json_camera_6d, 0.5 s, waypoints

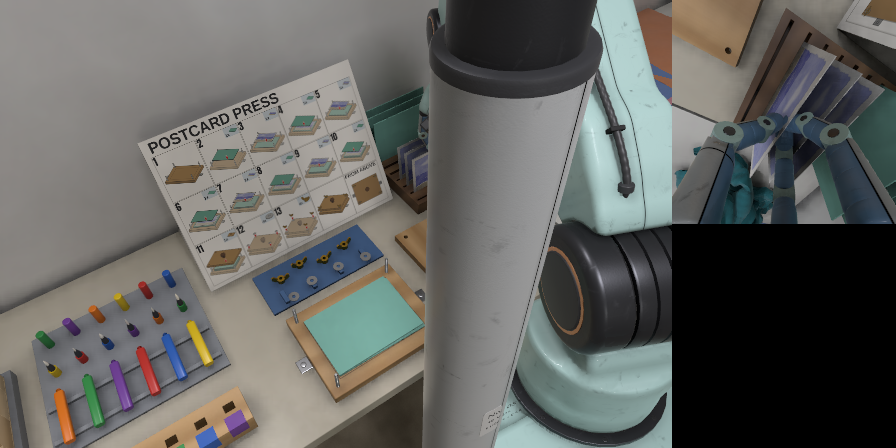R 214 -157 1021, 8 66 74, -51 -61 60, 0, tips 0 -9 147, 6 4 147, -6 4 146. Base. Camera 1559, -8 -66 -75
{"arm": {"position": [0.214, -0.157, 1.021], "rotation": [-0.854, 0.431, -0.291, -0.514, -0.612, 0.601], "gripper": 0.000, "thumb": [0.000, -0.009, 0.147], "index": [0.006, 0.004, 0.147], "middle": [-0.006, 0.004, 0.146]}, "base": [0.000, 0.000, 0.000]}

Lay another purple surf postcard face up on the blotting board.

{"arm": {"position": [0.211, -0.178, 0.999], "rotation": [-0.854, 0.431, -0.291, -0.514, -0.612, 0.601], "gripper": 0.000, "thumb": [0.000, 0.002, 0.141], "index": [-0.007, -0.004, 0.137], "middle": [0.006, -0.004, 0.137]}, "base": [0.000, 0.000, 0.000]}
